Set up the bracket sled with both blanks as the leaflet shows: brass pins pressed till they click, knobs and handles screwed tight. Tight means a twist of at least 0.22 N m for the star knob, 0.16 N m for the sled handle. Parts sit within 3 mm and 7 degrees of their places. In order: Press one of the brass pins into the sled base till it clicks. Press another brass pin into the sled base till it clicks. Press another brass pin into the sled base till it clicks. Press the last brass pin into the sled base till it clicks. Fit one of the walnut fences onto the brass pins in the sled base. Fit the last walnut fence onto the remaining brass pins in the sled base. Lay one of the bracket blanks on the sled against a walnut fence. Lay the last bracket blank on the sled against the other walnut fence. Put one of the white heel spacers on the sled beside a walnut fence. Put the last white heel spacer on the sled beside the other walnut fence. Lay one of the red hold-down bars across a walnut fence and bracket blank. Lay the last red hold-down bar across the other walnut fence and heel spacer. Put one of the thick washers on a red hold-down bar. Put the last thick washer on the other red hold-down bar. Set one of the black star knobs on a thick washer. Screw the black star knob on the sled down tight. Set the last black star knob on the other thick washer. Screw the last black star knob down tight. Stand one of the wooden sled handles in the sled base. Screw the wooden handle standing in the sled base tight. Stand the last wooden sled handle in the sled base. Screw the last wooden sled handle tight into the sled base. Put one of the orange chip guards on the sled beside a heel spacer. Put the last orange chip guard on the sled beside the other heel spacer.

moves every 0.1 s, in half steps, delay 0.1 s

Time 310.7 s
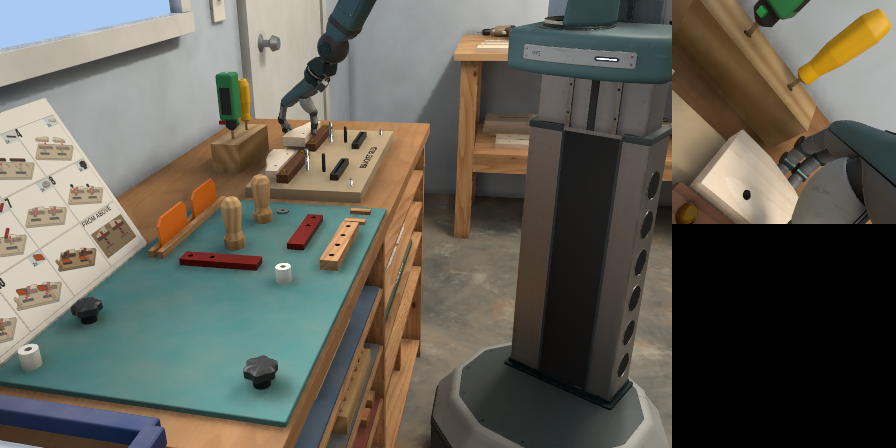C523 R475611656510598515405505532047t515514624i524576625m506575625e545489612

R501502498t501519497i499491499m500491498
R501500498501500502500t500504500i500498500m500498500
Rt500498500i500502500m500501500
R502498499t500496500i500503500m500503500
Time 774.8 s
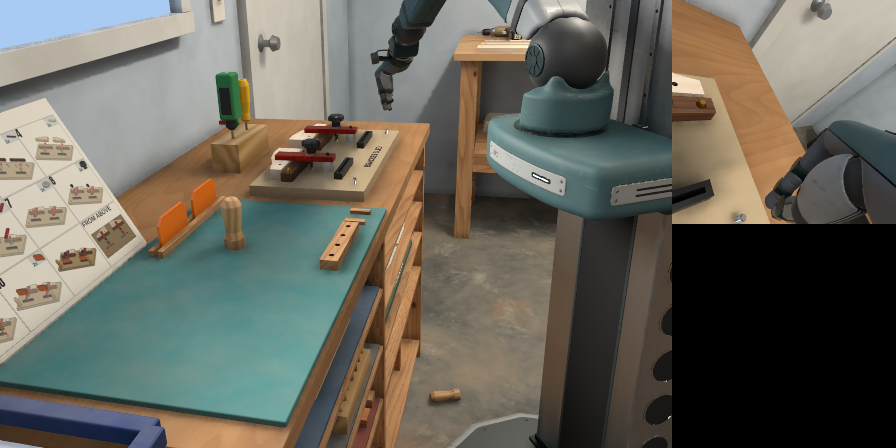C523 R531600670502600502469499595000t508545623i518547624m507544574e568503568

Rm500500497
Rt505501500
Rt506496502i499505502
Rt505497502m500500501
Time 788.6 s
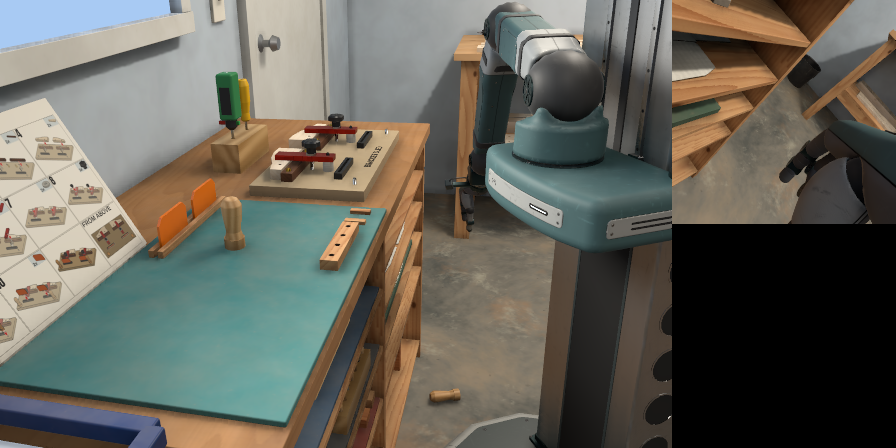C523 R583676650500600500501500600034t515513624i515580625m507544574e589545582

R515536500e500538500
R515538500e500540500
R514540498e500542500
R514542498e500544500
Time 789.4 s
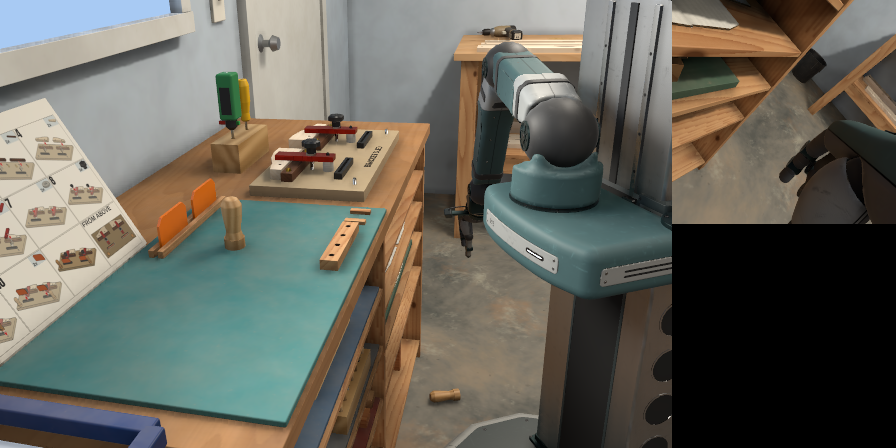C523 R583694650500600500501500600034t515513624i515580625m507544574e589563582

R514546498e500546500
R513542501e500544500
R513540501e502542499
R514544498e502546499
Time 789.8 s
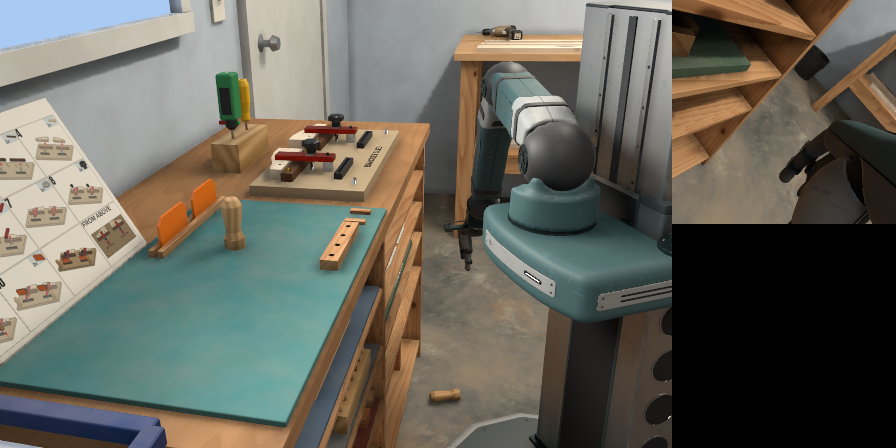C523 R583705650500600500501500600034t515513624i515580625m507544574e589573582

R514546498e502548501
R514542498e502542499
R513540501e502542499
R513544501e502546499
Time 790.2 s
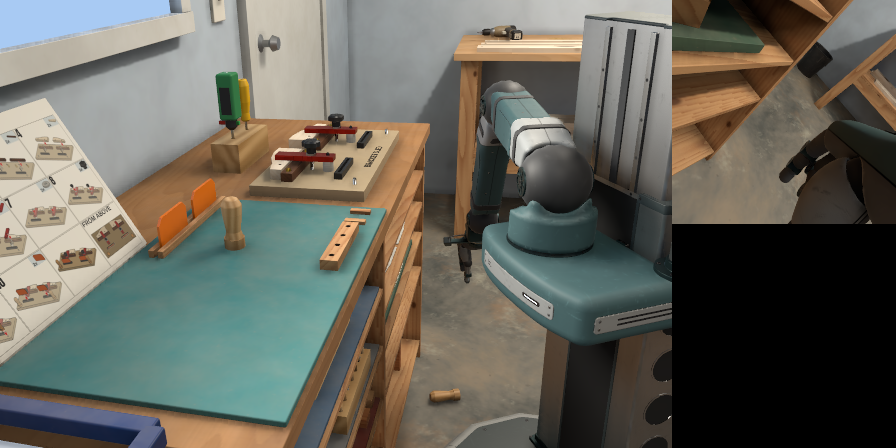C523 R583713650500600500501500600034t515513624i515580625m507544574e589582582

R512548499e502550501
R512544499e500544500
R512542499e502544501
R513538501e502540499
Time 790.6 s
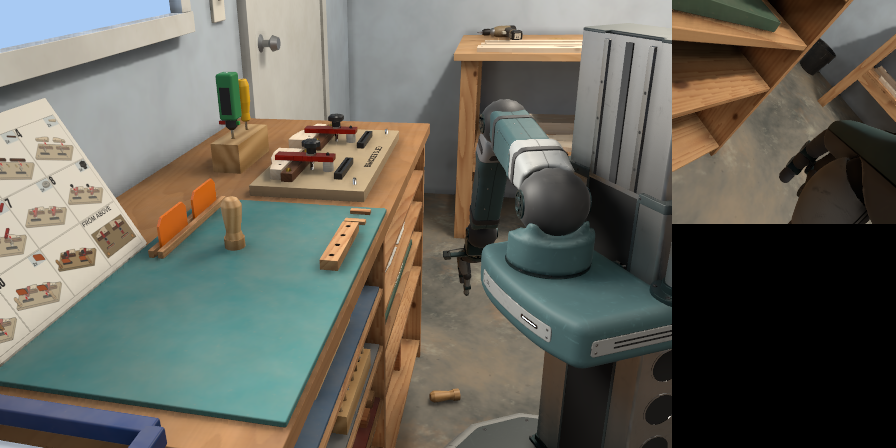C523 R583724650500600500501500600034t515513624i515580625m507544574e589592582

R513540501e502542499
R512542499e502544499
R512546499e500546500
R512546499e502546501
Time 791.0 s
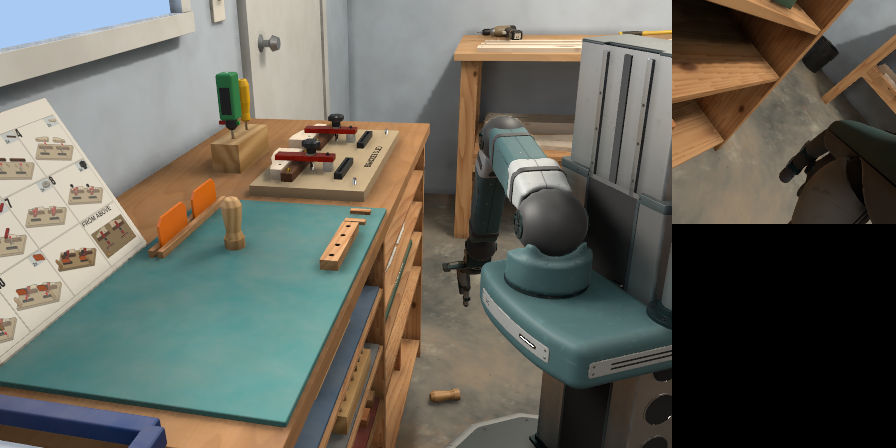C523 R583733650500600500501500600034t515513624i515580625m507544574e589601582

R512536499e502538501
R513532501e502534499
R513538501e502540499
R512544499e502546499
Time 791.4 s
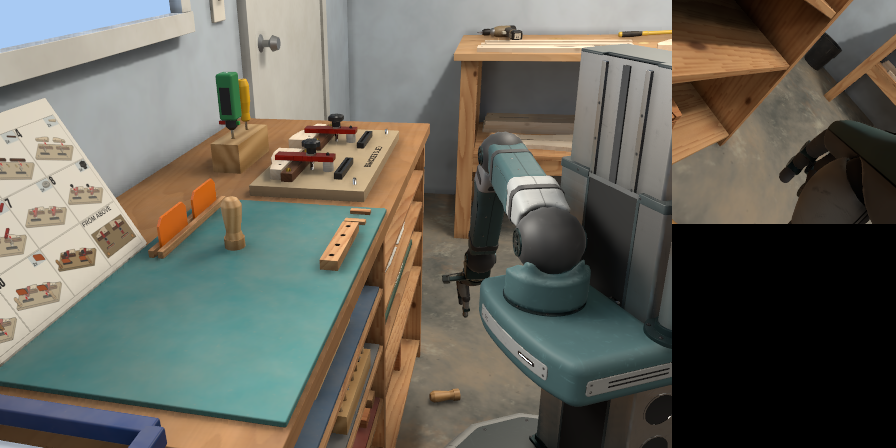C523 R583741650500600500501500600034t515513624i515580625m507544574e589609582

R512546499e502548501
R512542499e504544501
R511542501e502542499
R511542501e502544499
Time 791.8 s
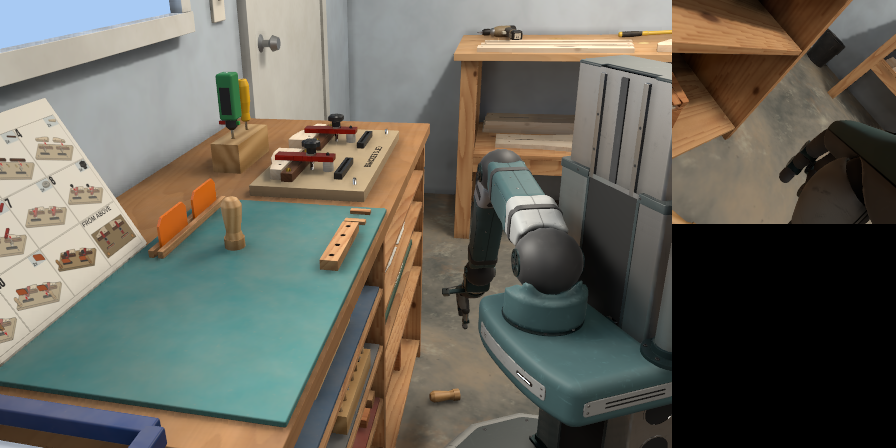C523 R584751650500600500501500600034t515513624i515580625m507544574e589619582

R512540499e502542499
R512534499e502536499
R510530499e502530499
R510524499e502524499
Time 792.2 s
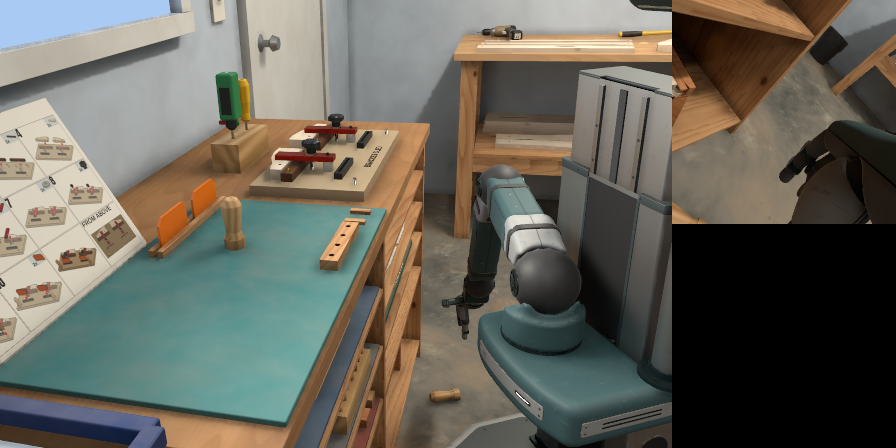C523 R584759650500600500501500600034t515513624i515580625m507544574e589627582

R510516499e502518499
R512510499
hold
R511502501
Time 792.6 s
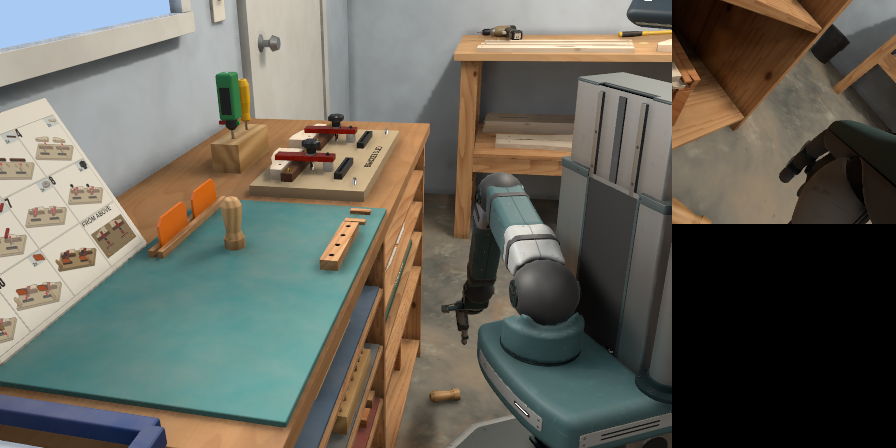C523 R584762650500600500501500600034t515513624i515580625m507544574e589631581

hold
hold
hold
R510508499
R510522499e502522501
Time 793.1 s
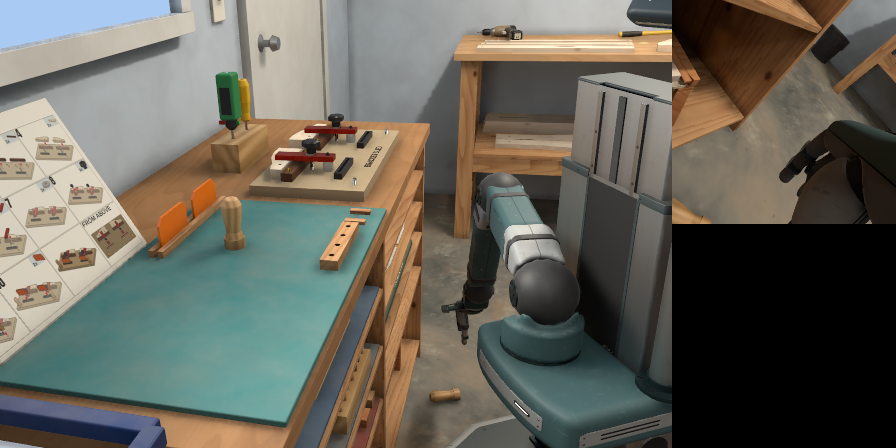C523 R584762650500600500501500600034t515513624i515580625m507544574e589631581

R510536499e502536501
R512544499e502544501
R511540501e502542501
R511534501e502536499
